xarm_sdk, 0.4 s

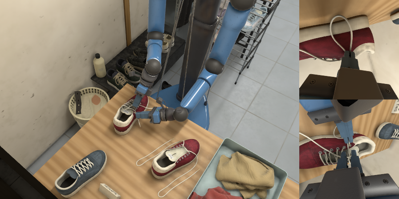R 546 -37 948, 50 -11 -86, 86 20 48, 13. L 572 -7 897, 38 -87 -30, 86 21 47, 2. Base. Camera 1162 424 2039, -50 -31 -81, -55 84 2
right.set_servo_cartesian([546.4, -37.2, 947.8, 151.0, 11.5, 97.0])
right.set_gripper_position(120)
left.set_servo_cartesian([571.7, -6.8, 897.5, 122.5, 56.0, 51.3])
left.set_gripper_position(20)
base.move(0.0, 0.0, 0.0)

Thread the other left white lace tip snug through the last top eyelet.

right.set_servo_cartesian([550.4, -32.5, 947.8, 151.3, 13.8, 101.5])
left.set_servo_cartesian([571.7, -6.9, 897.5, 122.5, 56.0, 51.3])
left.set_gripper_position(0)
